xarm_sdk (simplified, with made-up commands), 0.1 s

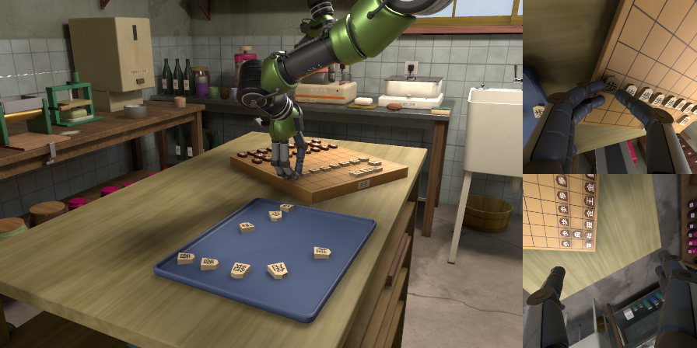R 745 -199 250, 26 0 -96, 96 -11 26, 126, tips 0 -75 146, 12 74 147, -12 74 147. L 591 124 50, -8 -21 -98, 0 -98 21, 14, tips 0 16 146, 12 -16 147, -12 -13 146. Base. Camera 81 911 349, 58 -75 -31, -79 -61 -1
right.set_servo_cartesian([745.1, -199.2, 249.6, 164.8, -1.9, 84.0])
right.set_gripper_position(850)
right.move_thumb(0.0, -74.9, 145.6)
right.move_index(11.5, 73.7, 146.7)
right.move_middle(-11.5, 73.6, 146.7)
left.set_servo_cartesian([590.7, 124.3, 49.9, 168.0, 4.4, -1.1])
left.set_gripper_position(96)
left.move_thumb(0.0, 16.5, 145.6)
left.move_index(11.5, -16.5, 147.0)
left.move_middle(-11.5, -13.3, 145.6)
base.move(0.0, 0.0, 0.0)

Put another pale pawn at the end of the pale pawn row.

right.set_servo_cartesian([745.2, -199.3, 249.6, 164.8, -1.8, 84.0])
left.set_servo_cartesian([590.5, 124.4, 55.4, 168.0, 3.9, -1.1])
left.set_gripper_position(138)
left.move_thumb(0.0, 20.4, 145.6)
left.move_index(11.5, -19.5, 147.0)
left.move_middle(-11.5, -17.3, 145.6)
base.move(0.0, -0.1, 0.0)
